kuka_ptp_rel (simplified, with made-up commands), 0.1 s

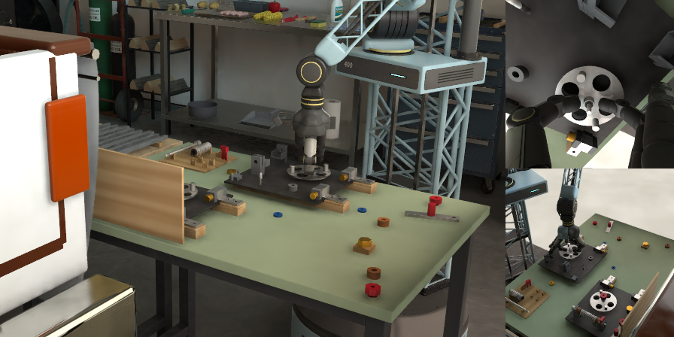R joints -62 56 -50 130 82 40 80, 512 151 41, 0 0 -100, -67 -74 0, 28, tips 0 -27 157, 30 112 168, 0 24 159, -30 112 167. Torso joints 571. Base. Camera 1804 1549 674, -59 -75 -32, -79 61 2

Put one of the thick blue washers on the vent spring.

PTP_REL {A1 -0.30, A2 -0.62, A3 -0.48, A4 0.15, A5 -0.96, A6 0.09, A7 0.42}
GRIP(27.4)
